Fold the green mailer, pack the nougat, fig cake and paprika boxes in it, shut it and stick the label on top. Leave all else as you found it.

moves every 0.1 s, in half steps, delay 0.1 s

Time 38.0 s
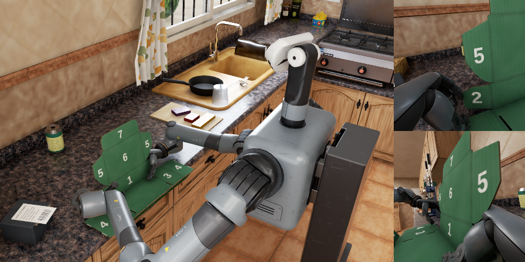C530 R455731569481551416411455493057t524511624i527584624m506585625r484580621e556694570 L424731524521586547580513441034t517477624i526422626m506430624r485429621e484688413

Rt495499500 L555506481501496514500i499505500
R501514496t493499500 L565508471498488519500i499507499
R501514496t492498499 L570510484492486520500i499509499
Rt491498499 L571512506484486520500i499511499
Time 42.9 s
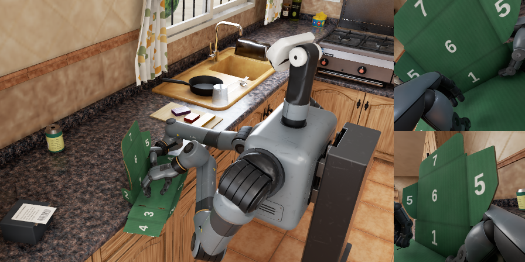C530 R455731572481552417411455492057t517510621i527583624m506583625r484583621e555691571 L472730543482598498598518506031t517477623i526429625m506429624r485429621e518709458

Rt491489499
Rt491490499
Rt491489499 L498502502500500498500t500503500i500497500m500497500r500498500
L499502504499502496500
Rt491487498 L499502506499504494500t500505500i500495500m500495500r500495500
R503522495t492489498 L502502508501506494500e490498500
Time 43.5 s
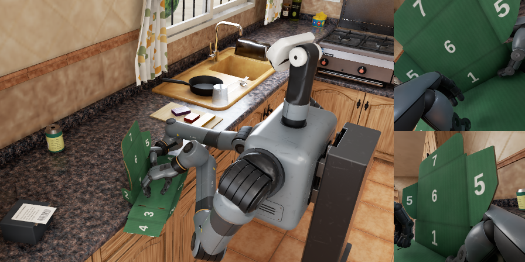C530 R455731572481552417411455492057t517510621i527583624m506583625r484583621e555691571 L473730543484599498599516504037t517480623i526426625m506426624r485426621e518709459

L502502508501506494500t500505500i500496500m500495500r500495500e485498499
Rt492490499 L499504506500504492500t500504500i500497500m500496500r500496500
Rt491489499 L499504506500504492500t500505500i500496500m500496500r500496500
Rt491490499 L500502508499506494500t500504500i500496500m500496500r500496500
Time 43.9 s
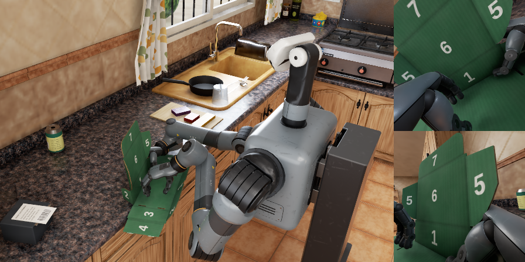C530 R455731572481552417411455492058t517509620i527583624m506583625r484583621e555692571 L474730545490599499599510501047t517485623i526422625m506421624r485421621e516708459

Rt491489499 L500502508499506494500t500504500i500496500m500496500r500496500
Rt492490499 L500502508501506494500t500505500i500495500m500495500r500495500
L500502508501504494500
L499504506499504494500t500505500i500495500m500495500r500495500
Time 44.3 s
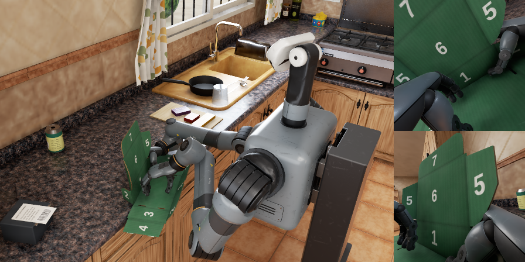C530 R455731572481552417411455492058t517509621i527583624m506583625r484583621e555692571 L475730546493600499600507497056t516490623i527417625m506417624r484416621e516708460

L501504506499506494500
L502502508501506494500t500505500i501495500m500495500r500495500e488496500
Rt491487499 L500502508501504494500e486496501
Rt491490499 L499502506499504494500t500506500i501494500m500495500r500495500e492498502
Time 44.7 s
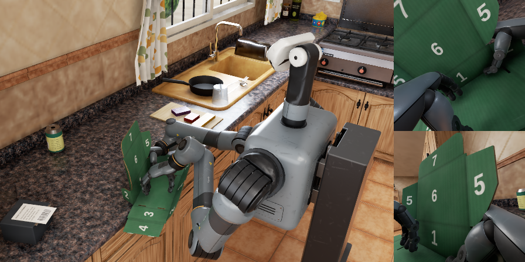C530 R455731572481552417411455492057t517509621i527583624m506583625r484583621e554691571 L476731548498600500600502493067t516495623i527411625m506411624r484411621e514708460

L499504506498506492500t500504500i500497500
L500502508500506492500t500506500i501495500m500494500r499494500
L500504508501506494500m500496500r500496500
Rt491489499 L500506508501506494500t501506500i501494500m500494500r499494500
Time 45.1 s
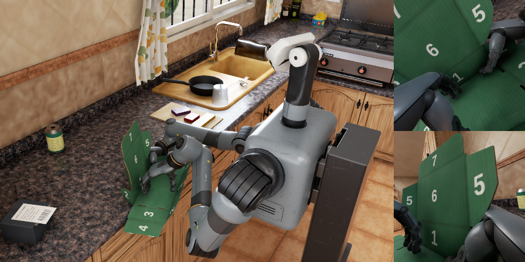C530 R455731572481552417411455492057t517509621i527583624m506583625r484583621e555692571 L476731549502600499599497489077t516500623i528407625m506406625r483406622e514707461

Rt491490499 L497512507m500497500r500497499
Rt491489499 L493518505500502498500m500497500r500497499
Rt491490498 L493522504t500501500i500499500
Rt491487499 L490522502500500498500r500499500
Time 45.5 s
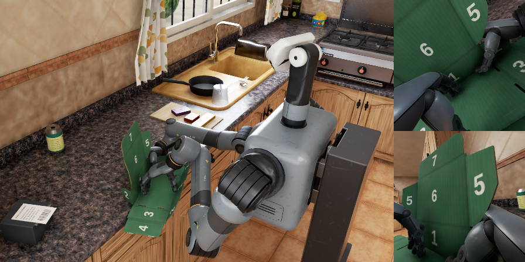C530 R455731572481552417411455492057t517509621i527583624m506583625r484583621e555692571 L476734550505600499599495486086t517505623i528402625m506402624r483402621e514707461

R505516495t492490499 L492522502m500498500
R505508497498498498500 Lm500497501
R509504502498494498500t494487499 Lm500495501
R516506511498490500500t496488499 L496518501m500494502
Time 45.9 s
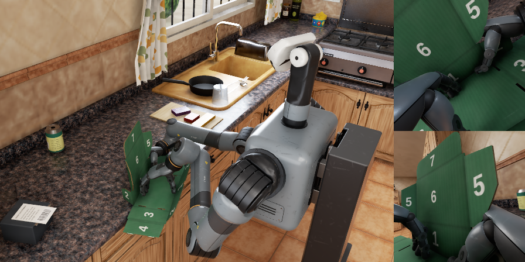C530 R456730572483551416411455491058t513508621i527583624m506583625r484583621e555692571 L475734550503600499599497487085t517505623i528401625m506405623r483401621e514707461

R522508518500488500500t497491499 Lm500492502
R522510520502488498500 Lm500491502
R520512520502488498500t498493499
R518516519500490500500t499493499 Lm500490501
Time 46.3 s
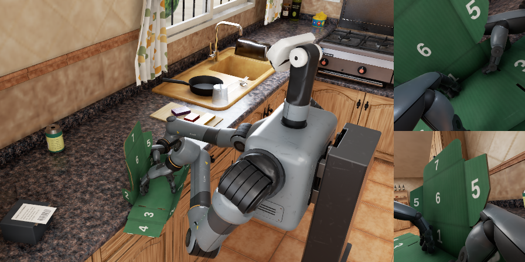C530 R461730575490552415413455483061t513506620i527583624m506583625r484583621e552687574 L475734550503600500599497487086t517505623i528401625m506405624r483401621e514707461

R514522518502494500500t500493499 L496520501m500489501
R507528513502496498500 Lm500488501
R505528505e460456502
Re481484496 Lm500488501
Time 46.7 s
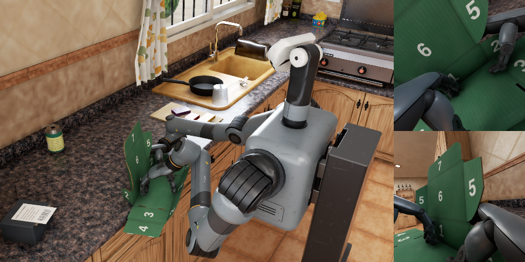C530 R462731577492552415413454480058t519509620i527583624m506583625r484583621e544678576 L476734550503600500599497487086t517505623i528401625m506404625r483401621e514707461

Lm500487500
Rt493488499
R504520499t493488499 Lm500486500
Rt492486499e496500501 Lt500501500
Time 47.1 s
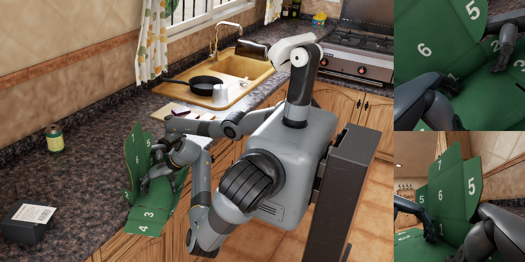C530 R462731577493553415413455479057t519510620i527583624m506583625r484583621e544678576 L476734550502600500599498487086t517505623i528401625m506403625r483401621e514707461

Rt492489499 Lm500486500
L492522500m500487499
Rt492488499 Lm500487499
Rt491489499 L492518500
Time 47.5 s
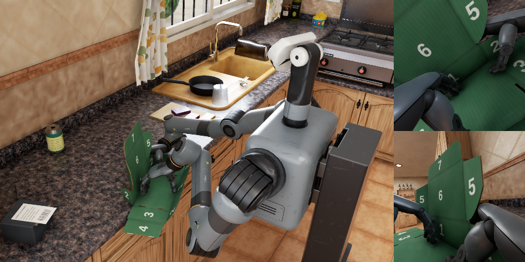C530 R462731576493553415413455479056t519510620i527583624m506583625r484583621e543677576 L476734550502600500599498487088t517505624i528401625m506400625r483401621e514707461

R504520499498500500500 L492510500
R504520499498498502500t490488499 L490504500m500491499
R505518497499498504500t490489499e499506496 L486500501m500496499
Rt489488499 L482500504m500499500
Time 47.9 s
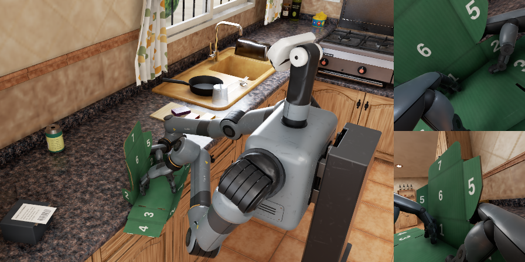C530 R462731577493552415414454479056t520510620i527583624m506583625r484583621e542677576 L475734550504600499599496486092t517506623i528401625m506392625r483401621e514707461

Rt488489499 L476502503m500500499e480490500
R504522499500502500500t488487499e519530492 L474504503500504498500m500501500e468490494
R504522501500508500500t488489499e554578475 L474506501500510498500m500500499e465490487
R508520500502514500500t488489498e567590468 L476506501500514498500m500499499e466492482
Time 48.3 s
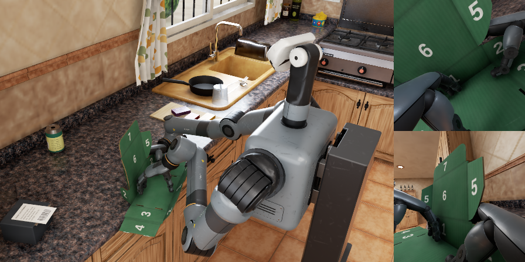C530 R462731577492552415414453480056t519511621i527583624m506583625r484583621e547683574 L472733550504600499599495484090t517506623i528401625m506398625r483401621e508706460

R511520502500518498500t487488498e561572467 L476504503500518498500m500498499e461488479
R509522504500520498500t488485498e553558471 L473504506500524498500m500497499e453484477
R509522504500522498500i500499501e556552476 L471504506500526498500m500497499e453484479
R511522502500522498500e559546478 L471504506500526498500e466486482
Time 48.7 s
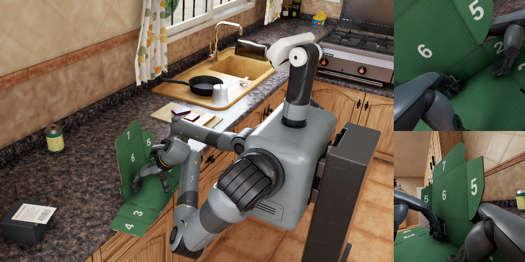C530 R462731578481553417411454492055t517512620i527584624m506583625r484583621e559696568 L467733550504600498595495470088t517506623i528401625m506401625r483401621e499703456

R513522502500522498500t490487499e554540475 L471504508500526498500e475488487
R511522502500524498500i500497500e549536472 L471504510500528498500
R510524500500518498500e543526481 L475502509500522498500
R507526496500508500500t491484498e525512495 L485502505500512498500
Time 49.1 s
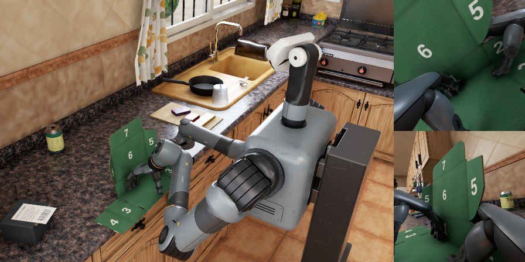C530 R462731579467553422411456508054t516513621i527585625m506583625r484583621e568703564 L462734552504600497588495452088t517506623i528401625m506401625r483401621e495701453

R507530496i500496500e513504502
R507534495i500495500
Rt491483499
Rt491483499i499494500 Lm500496499
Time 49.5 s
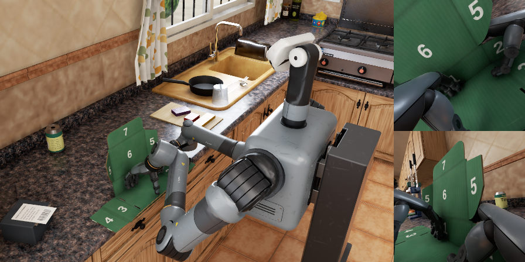C530 R463731580465552422411455510054t517514620i527586625m506583625r484583621e569703565 L462733552504600498586495450088t517506623i528401625m506401625r483401621e494701453

Ri499493500
R505534493
Ri499492499
R507532493i499492499
Ri499492499 L495502503
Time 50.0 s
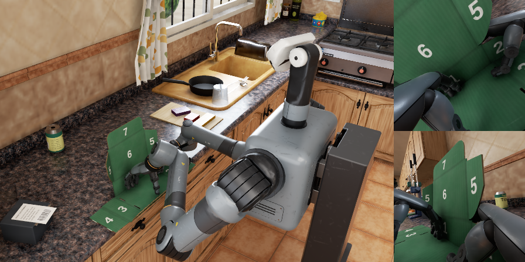C530 R462731580466553422411455509054t518514620i527585624m506583625r484583621e569703565 L462733552504600498586495450088t517506623i528401625m506401625r483401621e494701453

L502496498
Ri499491500 L510484490t500498500i500501500m500498499r500502500
L507470476502502500500t500493500i499506500m500508500r501506500
Rt489484499 L500456461504506499500t500491500i499508500m500508501r500505500
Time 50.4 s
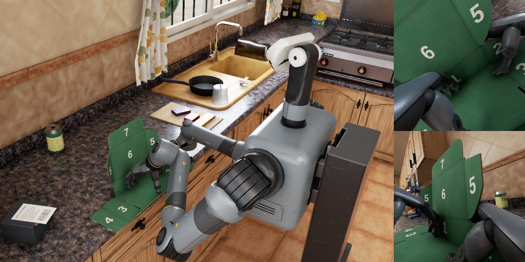C530 R462732580466553422411456509052t519514620i527582625m506583625r484583621e569703565 L463729548504600499586496448081t517502624i528405625m506403624r483405621e495701450

L489444445505508497500t500490501i500505501m500504501r500505500
Rt488484499 L481434436509510496500t500498500i500501500m500503501
L474432432512514498500t500495500i500503500m500506500r501506500
Ri499495500 L470430433512516498500i499508499m500511500
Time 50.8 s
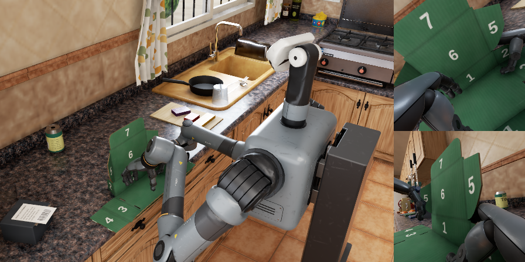C530 R462732580466553422411456509052t518514621i527582625m506583625r484583621e569703565 L460714534506600506580499441069t517495624i528410625m506409625r484410621e493702437

L463430436513516495500i499508500m500510500r500505500e487484437
L455432440515518495500t500496500i500503500m500505500r500505500
Ri500495500 L447434441520522496500t500496500i500501500r500505500
Rt488484499 L444436444522524496500t500487499i500506499m500503499
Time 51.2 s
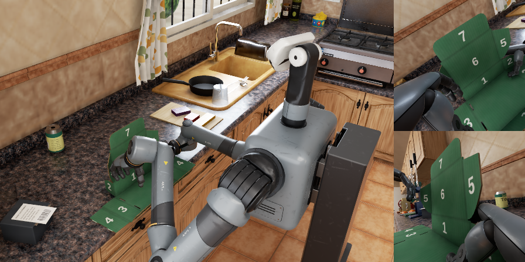C530 R462732580466553422411456509052t518514621i527582625m506583625r484583621e569702565 L452701522510598516572504431059t517491624i527415625m506416625r484415621e492698424

Ri500496500 L438436457522524496500t500499500i500502500m500501500
Rt487484499 L434436477522524496500t500501500
L434446515520520496500i500498500
L440460555514516497500
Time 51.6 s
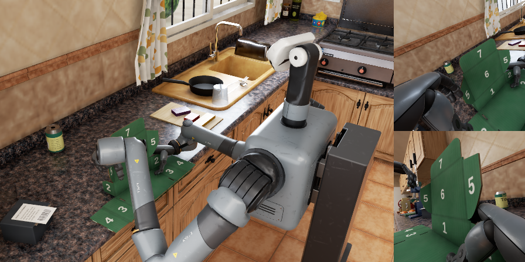C530 R463731580466553422411456509052t518515621i527582625m506583625r484583621e569702565 L439687518516594529559514421055t517489624i527418625m506417625r484417621e487694422

Ri500496500 L445470580512514498500
Rt487483498 L448476588510510498500
Ri500497500 L464486564506506499500
L484496530
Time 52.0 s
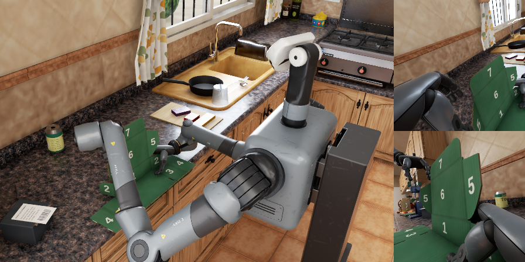C530 R463732580466552422411456509052t518515621i527582625m506583625r484583621e569702565 L429680534521592534552519417056t517489624i527417625m506417625r484417621e478687435

Ri500497499
hold
hold
hold
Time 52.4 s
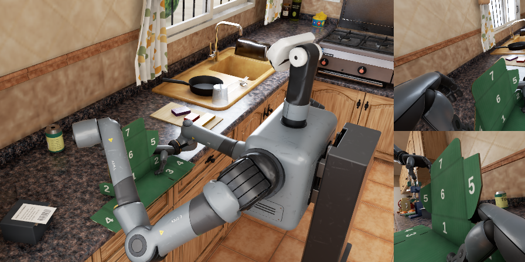C530 R463732580466553422411456509052t518515621i527583624m506583625r484583621e569702565 L429681534520592534553519417056t517489624i527417625m506417625r484417621e477687436

hold
Ri500497500 L497506505
hold
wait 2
Ri500497501 L504526509
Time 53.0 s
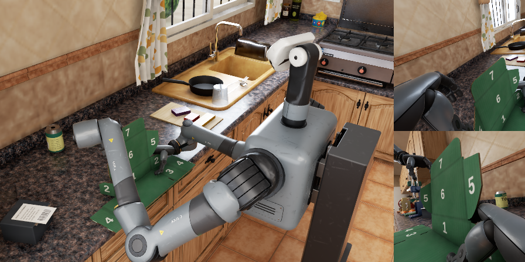C530 R463732580466553422411456509052t518515621i527583624m506583625r484583621e569702565 L429681534520592534553519417056t517489624i527417625m506417625r484417621e478687436

L510550518502498500500
L513560524502496500500
L513558524t500498500i500501500m500501500r500501500
Ri500498500 L510554520502502502500t500499500
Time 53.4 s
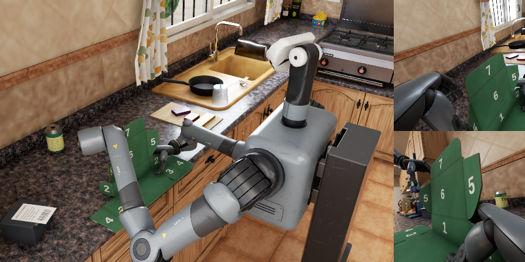C530 R463732580466553422411456509052t518515621i527583625m506583625r484583621e569702565 L432690538520591535554520418056t517489624i527417625m506417625r484417621e482692436

Rt486484498 L507548517505508503500t500497500i500503500m500503500r500503500
L502528508507520503500t500496500m500501500r500503500
L496512503507530503500t500489499i500506500m500503499r500503500
L490504500507534503500t500499500i500501500m500501500r500502500
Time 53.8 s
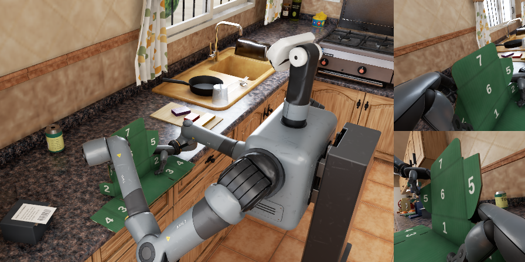C530 R463732580466553422411456509052t518515621i527583625m506583625r484583621e569702565 L434698540522590537545524414050t517486624i527420625m506419625r484420621e483693435

Ri500497499 L486504501507534503500t500491499i500506499m500505499
L484502503506536501500t500503500i500500501m500501500
L485502505504536501500t500501500i500500501r500502500
L485504507504538501500t499505500i500499500m500499500r500501500
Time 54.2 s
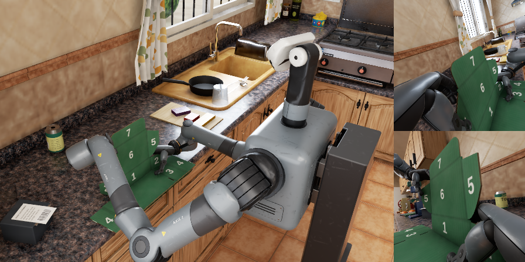C530 R463732580466553422411456509051t518515621i527583624m506583625r484583621e569702565 L432698540531589533517529406044t517482623i526422625m506422624r485421621e478687440

L485504507504538499500i500501499m500501500r500501500
L484504509504538499500i500502499
L484504509504536501500t499500501i500501500r500501500
L485504509506536501500t500494500i500503500
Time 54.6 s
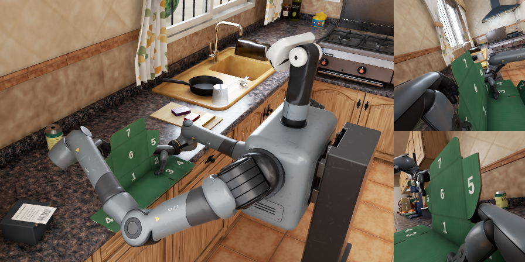C530 R463732580466553422411456509051t518515621i527583624m506583625r484583621e569702565 L430699541539588527490533406046t517485623i526422624m506423624r485422621e472678450

L486504511506536499500t500487499i499507500m500502500r500502500
L488504511504530499500t501479496i499512498m500505499
Ri500497501 L492504510502522500500m500506499
L489504506502518500500t500492498i500506499r501508500
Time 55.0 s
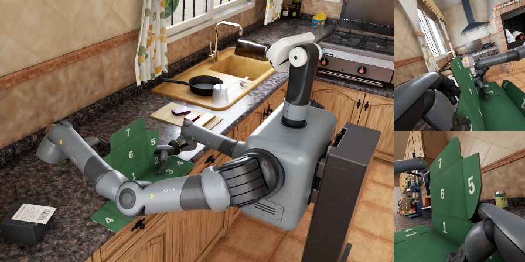C530 R463732580466553422411456509052t518515621i527583624m506583625r484583621e569702565 L429699543545587521471536411028t518472622i526429624m506426624r485424621e468665463

L493504505502514500500t499500500i500501500m500502500
L497504505500502500500t499505501i500498501m500499501r500504500e506500511
L500504498496486501500t499510502i501494501m500496501r500497500
L501504494496478499500t499509502i500495501m500498501
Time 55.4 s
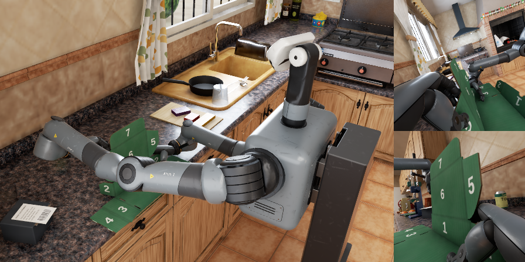C530 R463732580466552422411456510051t518515621i527583625m506583625r484583621e570703565 L428699543546587520467537413024t518471622i525432624m506428624r485430621e469664466

L503502493496474499500t498512502i501491501m500495501r499493500
Ri500497499 L505502495494468501500t498507501i500496501m500500501r500498500
L507502495494466501500t499509500i501492500m500496500r500496500
L505502495494466499500t499502500i500497500m500501500r500501500
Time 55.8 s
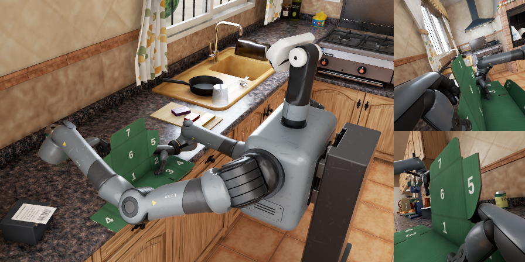C530 R463732580466552422411456509051t518515621i527583625m506583625r484583621e569703565 L430699541539588526489533406043t517484624i526423625m506425625r485424621e473679453

L504502497494466499500t500503500i501494500m500496500r500497500
L504504499494464499500t500500499i500499500m500498500
L504502499494464499500t500501500m500496500r500496500
L504502499493466497500
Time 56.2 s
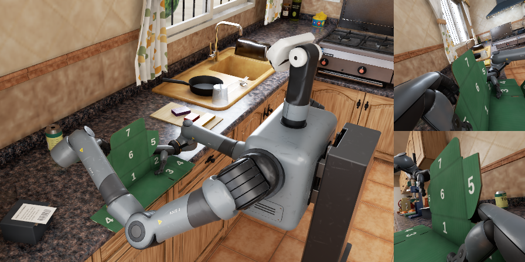C530 R463732580466553422411456509051t518515621i527583624m506583625r484583621e569703565 L431698541532589531511529405048t516486624i527419625m506422625r485422621e478688444

L500502502496478499500
hold
L496504503
hold
